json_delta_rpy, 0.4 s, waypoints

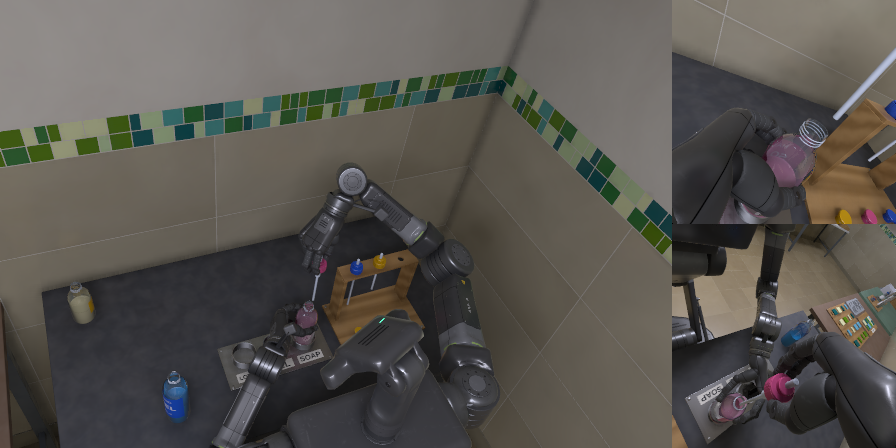R 448 -89 335, -1 0 -100, -51 86 0, 26, tips 16 26 124, 24 67 125, 7 67 125, -10 43 56, -22 41 51. L 450 -82 104, 15 -89 -44, -99 -17 0, 47, tips 16 -14 124, 24 -75 125, 7 -78 125, -10 -43 56, -22 -42 51. Base. Camera -320 355 1382, 60 -36 -71, -39 -91 13

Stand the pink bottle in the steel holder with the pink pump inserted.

{"right": {"position": {"x": 1.4, "y": 7.2, "z": -14.4}, "rotation": {"roll": 0.2, "pitch": 0.0, "yaw": 0.7}, "grip": 0.12, "thumb": {"thumb_x": 3.4, "thumb_y": 32.5, "thumb_z": -13.0}, "index": {"index_x": -3.2, "index_y": -17.0, "index_z": -5.9}, "middle": {"middle_x": -0.7, "middle_y": -15.9, "middle_z": -6.1}, "ring": {"ring_x": -0.1, "ring_y": 0.3, "ring_z": -0.2}, "little": {"little_x": 0.4, "little_y": 0.0, "little_z": 0.0}}, "left": {"position": {"x": 0.2, "y": 0.4, "z": -13.4}, "grip": 0.33, "thumb": {"thumb_x": 2.9, "thumb_y": -35.1, "thumb_z": -9.1}, "index": {"index_x": -1.8, "index_y": 18.1, "index_z": -4.0}, "middle": {"middle_x": -0.8, "middle_y": 16.1, "middle_z": -5.2}, "ring": {"ring_x": -0.1, "ring_y": -0.3, "ring_z": -0.2}, "little": {"little_x": 0.4, "little_y": 0.0, "little_z": 0.1}}, "base": {"forward": 0.0, "left": -0.1, "turn_left": 0.0}}
